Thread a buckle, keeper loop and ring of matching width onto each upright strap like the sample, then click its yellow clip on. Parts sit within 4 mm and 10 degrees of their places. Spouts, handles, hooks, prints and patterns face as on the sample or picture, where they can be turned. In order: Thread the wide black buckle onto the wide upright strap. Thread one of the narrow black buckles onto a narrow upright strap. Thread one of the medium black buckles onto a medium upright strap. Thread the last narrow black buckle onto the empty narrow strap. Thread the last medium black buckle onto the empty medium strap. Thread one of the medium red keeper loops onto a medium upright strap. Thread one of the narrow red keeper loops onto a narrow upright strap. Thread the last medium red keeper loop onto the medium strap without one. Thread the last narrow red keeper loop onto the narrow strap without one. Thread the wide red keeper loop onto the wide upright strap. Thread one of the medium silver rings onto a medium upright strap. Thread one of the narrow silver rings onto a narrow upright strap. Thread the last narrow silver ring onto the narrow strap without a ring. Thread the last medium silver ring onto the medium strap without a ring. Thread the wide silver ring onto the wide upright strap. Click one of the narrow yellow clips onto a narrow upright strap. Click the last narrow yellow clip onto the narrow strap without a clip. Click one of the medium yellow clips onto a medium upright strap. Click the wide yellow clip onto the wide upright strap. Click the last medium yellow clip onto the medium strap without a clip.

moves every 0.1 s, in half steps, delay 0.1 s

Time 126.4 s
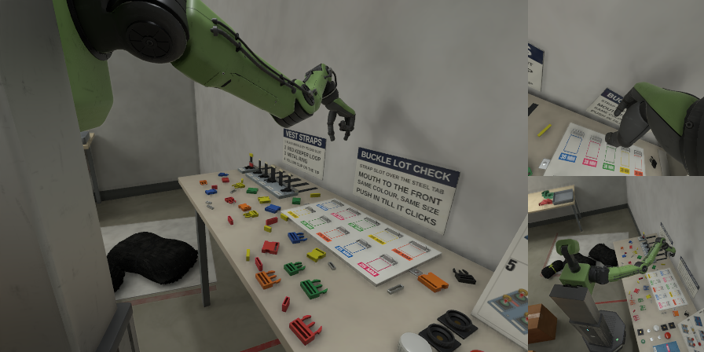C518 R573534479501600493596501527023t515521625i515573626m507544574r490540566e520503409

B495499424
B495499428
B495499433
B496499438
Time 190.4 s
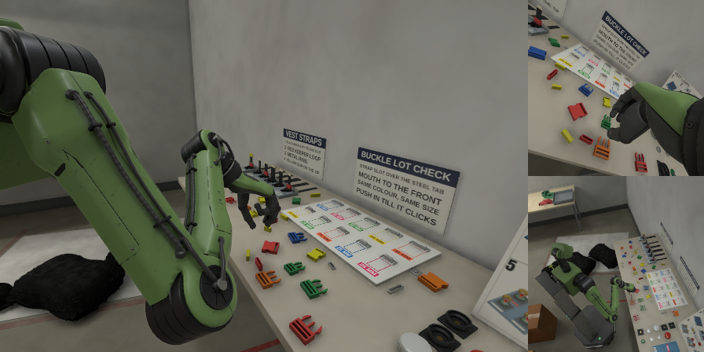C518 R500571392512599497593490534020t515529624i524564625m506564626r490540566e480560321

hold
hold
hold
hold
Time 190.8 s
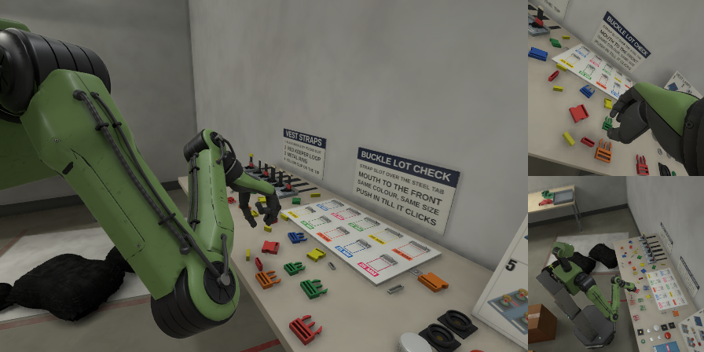C518 R500571394512599496593490534020t515529624i524564625m506564626r490540566e480560322

hold
R500512500501500502500t500498500i500502500m500503499
R498528496502500504500
R497546495501502506500m500502500
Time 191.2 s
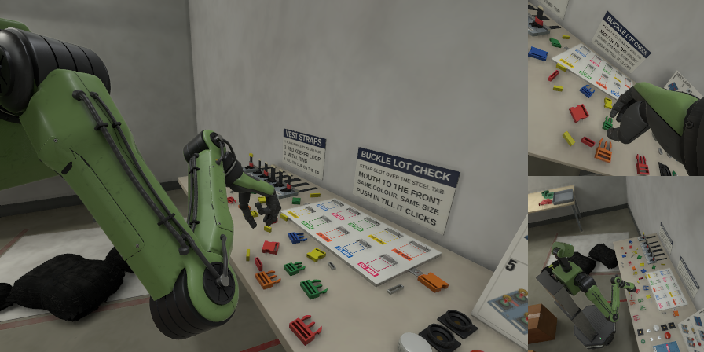C518 R500572394511599496593491534020t515529624i524565625m506564625r490540566e480560321

R498562492501504511500
R497570495503504510500
R498566496504500507500
R499550498503496505500
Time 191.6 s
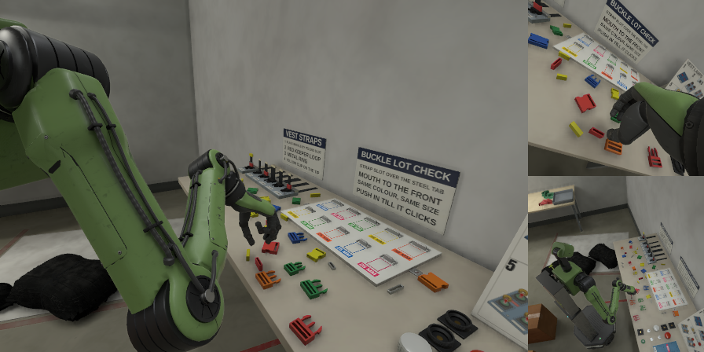C518 R500585392505600497595496532024t515528624i524566625m506567625r490540566e475560315

R500534500504496503500
R500518500
hold
hold
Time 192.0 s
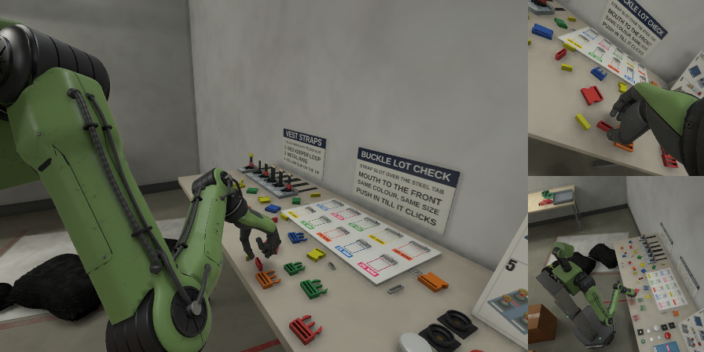C518 R500593392502600499594498534024t515528624i524566625m506567625r490540566e473560311

hold
hold
R499510503498498501500
R500518504499498503500
R500522504501498502500
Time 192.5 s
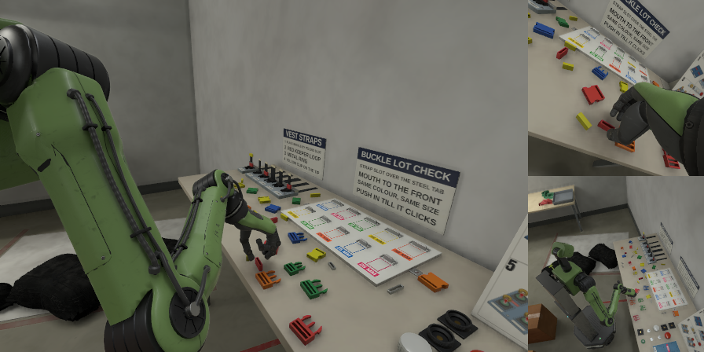C518 R500595392502600498594499535024t515528624i524566625m506567625r490540566e472561311

R499524503501496502500
R500522500501498502500
R500516500501498502500
R500510500
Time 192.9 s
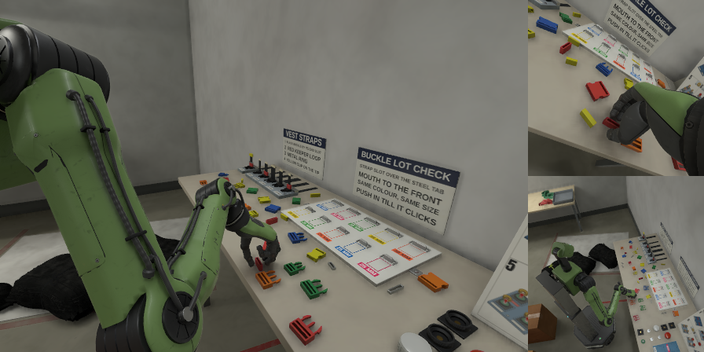C518 R500599393500600499593500537024t515528624i524566625m506567625r490540566e470561310

hold
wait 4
R499498503
hold
hold
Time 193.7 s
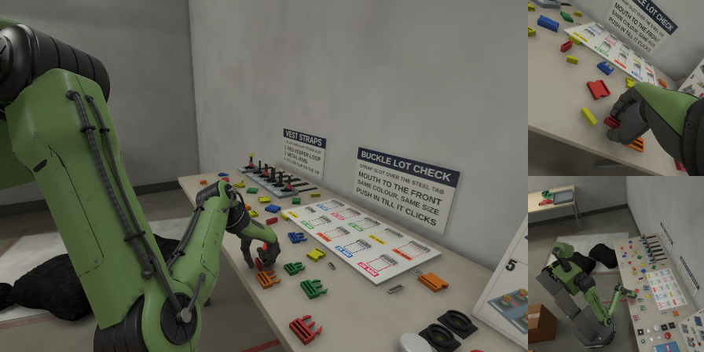C518 R500600393500600499593500537024t515528624i524566625m506567625r490540566e470562310

hold
Rt500506500i500496500m500495500
hold
Ri500496500m500495500
Rt500505500i500496500m500494500
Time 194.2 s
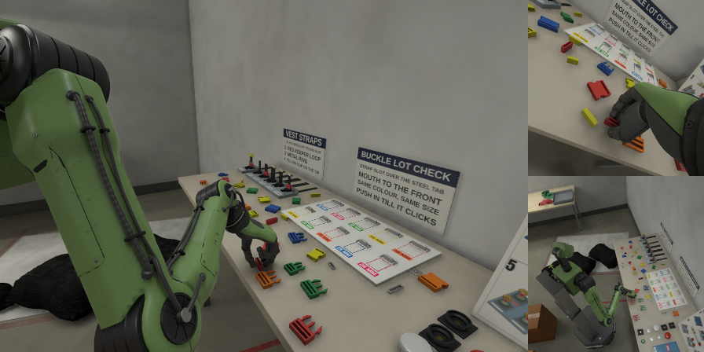C518 R499600393500600499593500537015t515532624i524563625m506562626r490540566e470562310

Rt500504500i500496500m500495500
Rt500504500i500496500m500494500
Rt500505500i500495500m500494500
Rt500500499i500495500m500499500
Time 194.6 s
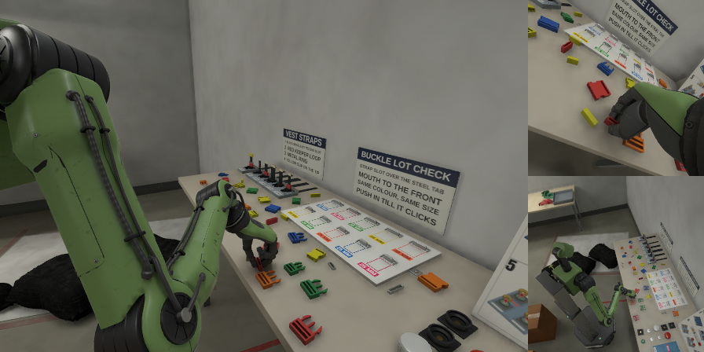C518 R499600393500600499593500537007t515536625i524559625m506557626r490540566e470562310

Rt501506498i499498499m500497498
Rt501512496i499497498m500495497r500500497
Rt502517494i498496498m499493496
Ri499495498r500500497
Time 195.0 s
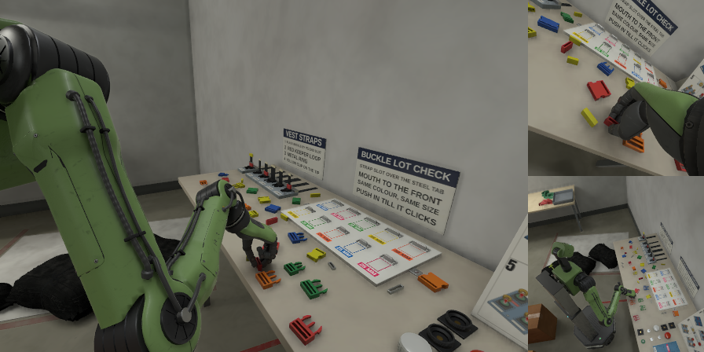C518 R499600393500600499593500537005t515537624i524558625m507556626r490540565e470562310

Ri499494498m499493496r500500497
Rt501513495m500492496r500500497
Rt501513496i499493498
Rr500500497
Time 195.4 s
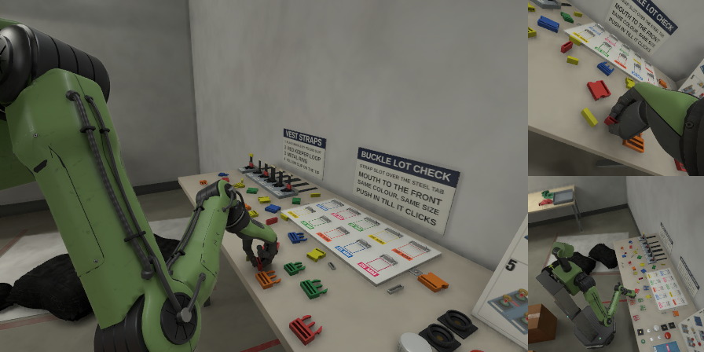C518 R499600393500600499593501537005t515538624i524558625m506556625r490540561e470562310

hold
R500490500
R500474500501500497500t501514495r500501498
R506450504499502494500
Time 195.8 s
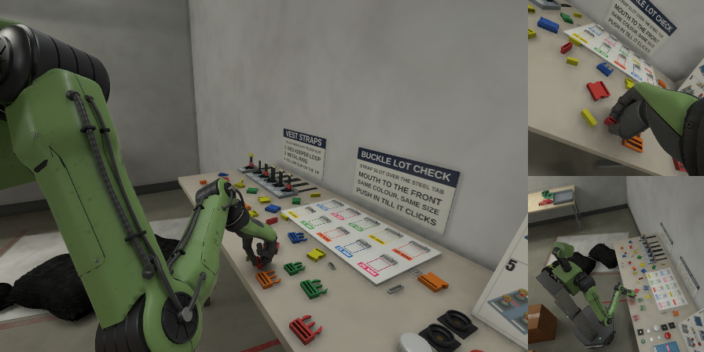C518 R499598393500600499593500537005t515537624i524558625m507556625r490540558e470562310

R517426511498504487500
R538418526497506486500r500501499
R565424543495508487500
R586436555495510487500
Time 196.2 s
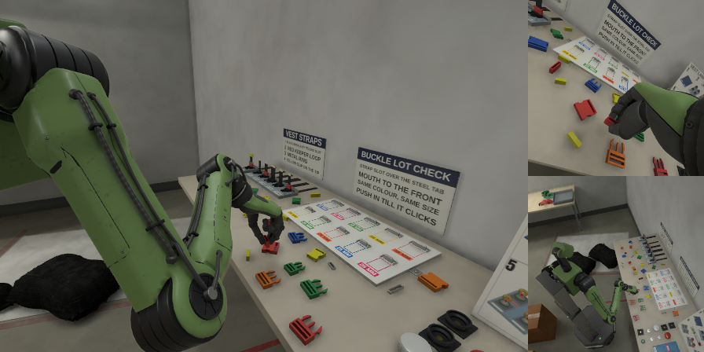C518 R506583397509600498594492534005t515537624i524558625m507556625r490542557e477560316

R599448557497512490500r500501499
R603458557499512494500
R608466557498510496500
R611474556500510500500
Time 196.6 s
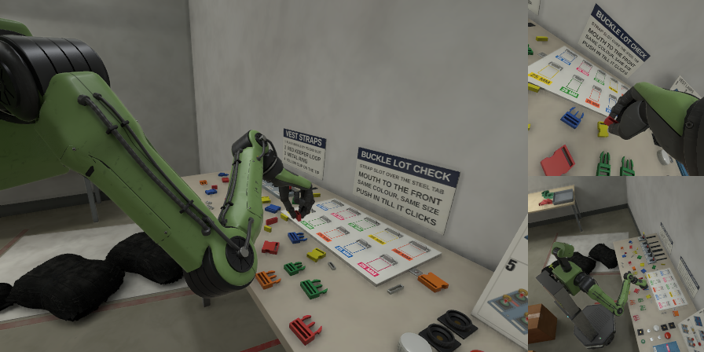C518 R528572410514599495596487526005t515537624i524558625m507556625r490543556e486559337

R616480551503512501500
R619488545504510503500
R623492538504510503500
R615498531506510504500
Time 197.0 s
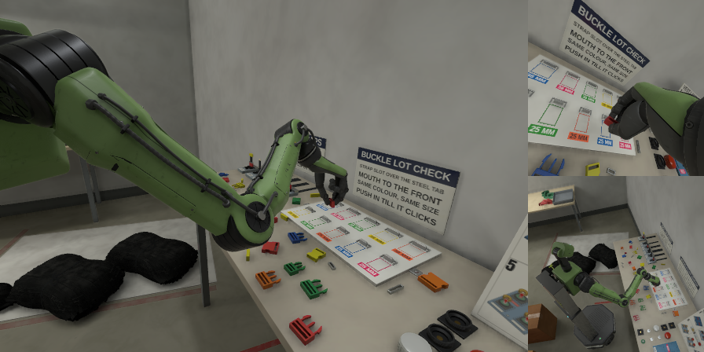C518 R553568422511599494598490518005t515537624i524558625m507556625r490543556e493551355

R602504524507508505500
R580508515506506504500
R554508509505504502500
R529506503503502501500
